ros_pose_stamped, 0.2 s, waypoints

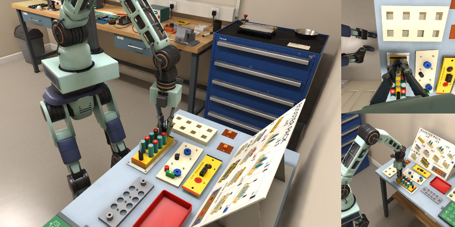R 500 117 910, 0 0 -100, 84 54 -1, 14. Base. Camera 1076 -355 1488, -63 54 -56, 64 77 3
pose: {position: {x: 0.4995, y: 0.1165, z: 0.9104}, orientation: {x: -0.481, y: -0.876, z: 0.003, w: 0.001}}
gripper: {position: 0.0143}
base: {forward: 0.0000, left: 0.0000, turn_left: 0.000}

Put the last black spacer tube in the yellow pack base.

gripper: {position: 0.0293}
